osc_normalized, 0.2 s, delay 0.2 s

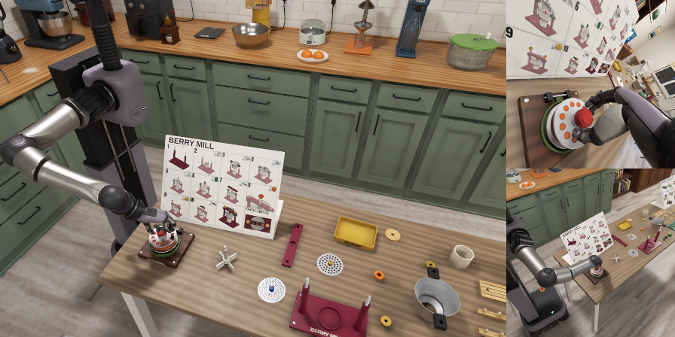R 454 -330 96, 0 0 -100, 78 63 0, 40, tips 12 13 104, 20 65 105, 6 65 105, -8 34 55. Base. Camera 1037 -807 921, -36 68 -64, 89 46 -1

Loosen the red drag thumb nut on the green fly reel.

[0.002, 0.000, -0.001, 0.000, 0.000, 0.000, 0.17, 0.002, 0.040, 0.000, 0.000, -0.041, 0.000, -0.007, -0.041, 0.000, 0.000, 0.000, 0.000, 0.000, 0.000, 0.000]
